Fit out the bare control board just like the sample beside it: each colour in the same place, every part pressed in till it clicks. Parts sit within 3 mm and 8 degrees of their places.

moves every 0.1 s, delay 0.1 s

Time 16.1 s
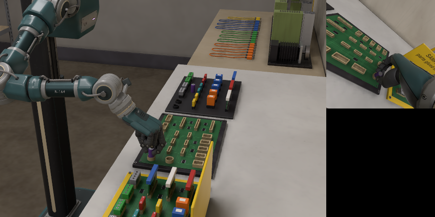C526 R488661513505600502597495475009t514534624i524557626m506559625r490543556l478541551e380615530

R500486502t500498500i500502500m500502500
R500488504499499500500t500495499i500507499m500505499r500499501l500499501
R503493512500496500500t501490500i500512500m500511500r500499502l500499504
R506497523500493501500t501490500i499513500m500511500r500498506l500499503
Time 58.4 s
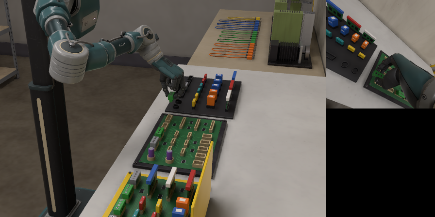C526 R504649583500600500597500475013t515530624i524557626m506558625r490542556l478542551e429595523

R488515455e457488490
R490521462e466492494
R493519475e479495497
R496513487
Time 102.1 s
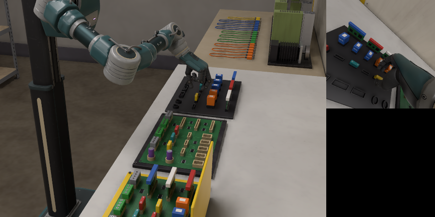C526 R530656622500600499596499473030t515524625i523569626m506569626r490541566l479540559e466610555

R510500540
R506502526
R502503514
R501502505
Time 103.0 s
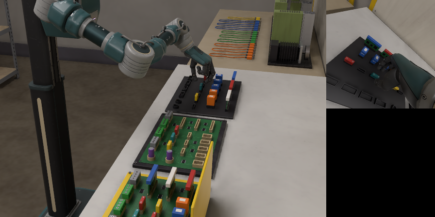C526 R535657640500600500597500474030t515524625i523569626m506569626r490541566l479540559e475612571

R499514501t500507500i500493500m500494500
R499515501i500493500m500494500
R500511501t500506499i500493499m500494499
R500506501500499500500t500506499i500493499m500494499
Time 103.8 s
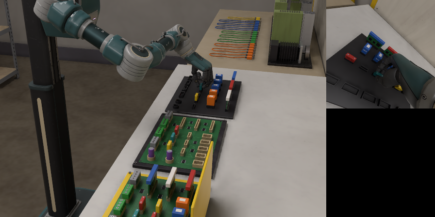C526 R535663640500600500597500475007t515535625i523557626m506557626r490541566l479540559e473614571

R499499501t501513495i499494497m500495497r500500498l500500499
R499494501t502522491i498491495m499492495r500500497l500500497
R499487501t503524490i498489495m499490495
R499478501r500500497e505489498
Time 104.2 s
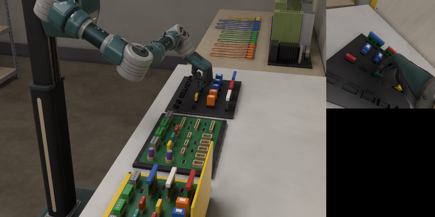C526 R535662640500600500597500475004t515536624i524555625m507556625r490541565l479540558e473614571

R499473498t502521491i497488496r500500497l501501498e505486495
R497479489l501501498e500489488
R494489477r500500497l500501498e493493478
R492495463
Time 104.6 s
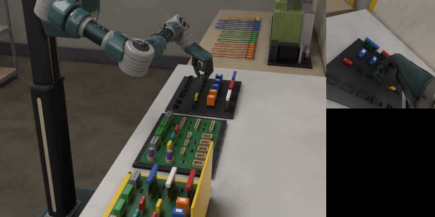C526 R534653638500600500597500475003t515537624i524555626m506556625r490541561l479540555e474609568

R491498454t503521492i498488495r500500497l500500498
R489500449
R489500449r499501498l500501498e470493459
R489500449e468490461
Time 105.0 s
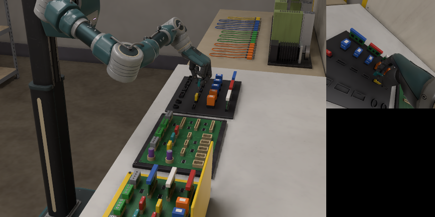C526 R531652619500600500597500475003t515537624i524555625m506556625r491541558l479541553e465608552

R489500449e466490464
R489500449r500501499l500500499e464490466
R489499449e463489469
R489499448e461488472
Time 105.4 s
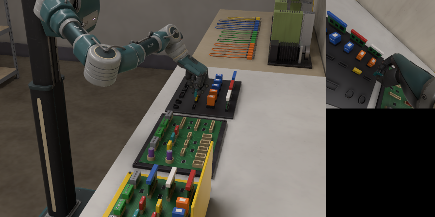C526 R526652596500600500597500475003t515537624i524555625m506556625r490542557l478542552e450604536

R490499448e461487475
R490499449e463486479
R489500449e463486482
R489500449e464487485
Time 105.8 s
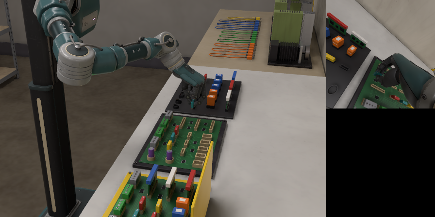C526 R522652573500600500597500475003t515537624i524555625m506556625r490542556l478542551e434598525

R489500449e466485487
R489499448
R490499448
R490499449
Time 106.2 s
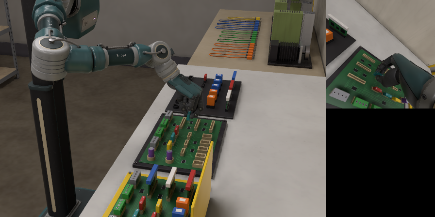C526 R517652550500600500597500475003t515537624i524555625m506556625r490542556l478542551e419592519

R489500450
R490506454499501499500
R492512461
R494513474
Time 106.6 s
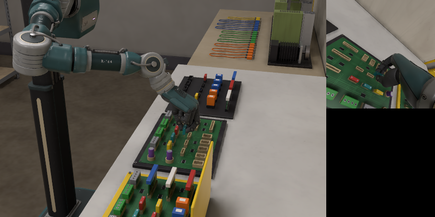C526 R513653527500600500597500474003t515537624i524555625m506556625r490542556l478542551e409588518

R496511487
R498506497
hold
hold
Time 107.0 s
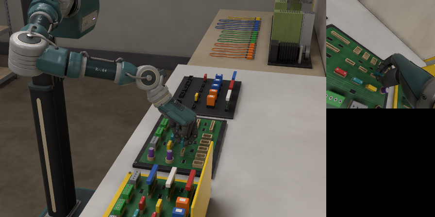C526 R511658520501600500597499474003t515537624i524555625m506556625r490542556l478542551e407589517

hold
Rt504522492i497488495r500501499
hold
hold
hold
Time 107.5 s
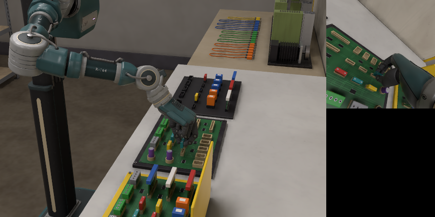C526 R511658520501600499597499474003t515537624i524555625m506556625r490543556l478542551e407589517

R500500502500501499500
R500501502501502497500
R500502502500502498500
R499502501
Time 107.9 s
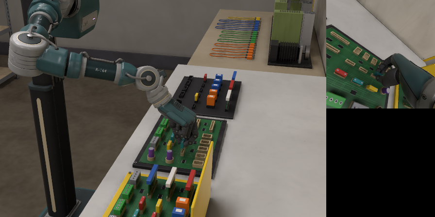C526 R512658520502600500596498473003t515537624i524555625m506556625r490543556l478542551e407589518

R500503501
R500505501
R499507502
R499510502
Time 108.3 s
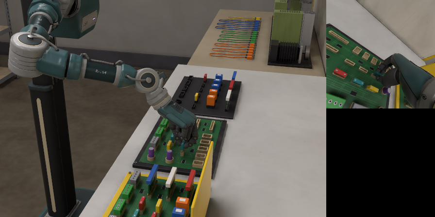C526 R512660520503600500596497472003t515537624i524555625m506556625r490543556l478542551e407589518

R499514502
R498516501
R498514500
hold
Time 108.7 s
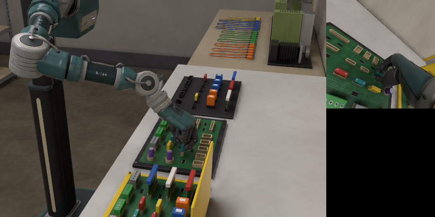C526 R512662520504600499596496472003t515537624i524555625m506556625r490543556l478542551e408591518

R498504502
R498500502
R499498502
R499496502500500500500
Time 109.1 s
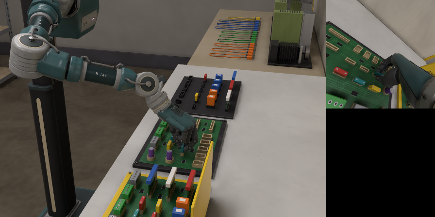C526 R512662520503600500596497472003t515537624i524555625m506556625r490543556l478542551e408590518

hold
hold
R499498502t503517493i498491496m499493496
Rt501506498i499497499m500497499
R499493502t500499500i500501500m500501500
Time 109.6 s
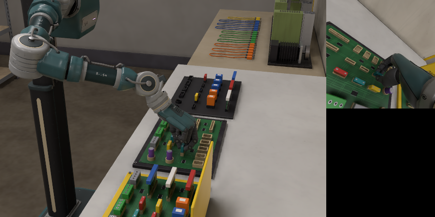C526 R512662520503600500596497472003t515537624i524555625m506556625r490543556l478542551e407590518

R499486502t500499500i500501500m500501500
R499478502t500498500i500502500m500502500
R500477505t500498500i500502500m500502500
R502484514t500494500i500508500m500507500r500499502l500499501
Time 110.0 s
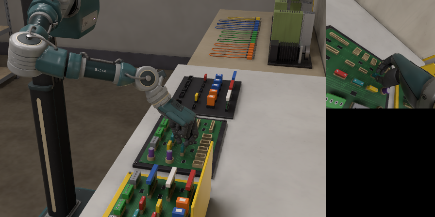C526 R512657520503600500596497472007t515535624i524556625m506557625r490543556l478542551e406589517

R504493526t500490500i500512500m500511500r500498506l501498505e508498500
R507498539r500499505l500499504
R509499549t500495500r500499503l500499503
R510500554500499501500r500498503l501498503
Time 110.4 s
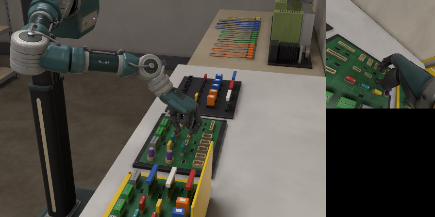C526 R513653527503600500596497471023t515527625i524566625m506566625r490541560l478540554e409588517

R510500555r500498504l501498503
R510500555r500499503
R510500555r500500502
R510500555l500501501e534513512
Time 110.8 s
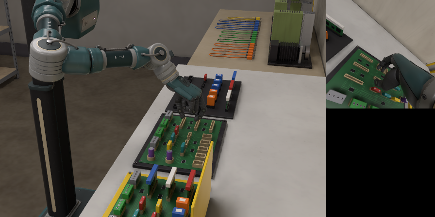C526 R518653553503600500596497472030t515524625i524569626m506569625r490539564l479538558e421594520

R510500555r500501501e536512515
R510499554500499501500r500501501l500501501e537513518
R510499554e538513522
R510499554e538513525
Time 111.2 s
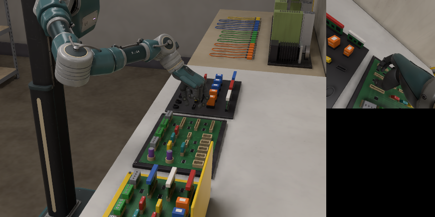C526 R523653577502600500596498473030t515524625i524569626m506569625r490540566l479539559e437600527

R510500555e538512528
R509500555e537511531
R510499554e536510534
R510499554e534509537
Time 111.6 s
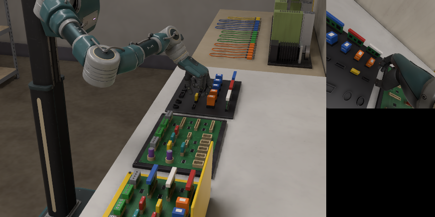C526 R527653597502600500596498473030t515524625i524569626m506569625r490540566l479539559e454606539

R510500555500499501500e532507539
R510500555e530506542
R510500554e527505543
R509499554e525503545
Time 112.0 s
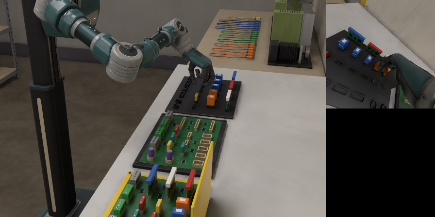C526 R533653623500600500596500474030t515524625i524569626m506569625r490540566l479539559e468609557

R509499554e522502547
R510499555e519501549
R510500554500499500500e516499549
R509504549e513496545
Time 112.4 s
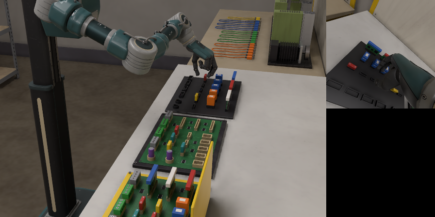C526 R537653646500600500597500474030t515524625i524569626m506569625r490540566l479539559e478610577

R507507542e512489538
R504509528e507492526
R502509515e502498514
R500507505501500500500e500502506
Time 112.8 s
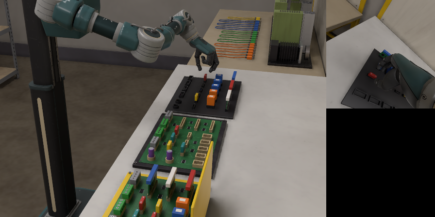C526 R541655664500600499597500474030t515524625i524569626m506569625r490540566l479539559e483607594

hold
hold
R499499500
hold
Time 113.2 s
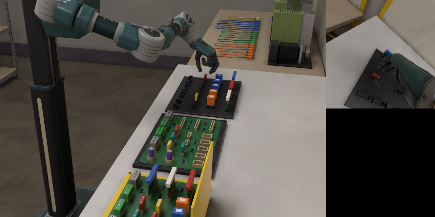C526 R541657665500600500597500474030t515524625i524569626m506569625r490540566l479539559e483607595

hold
hold
R499500499
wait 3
R499506500t500506500i500494500m500495500
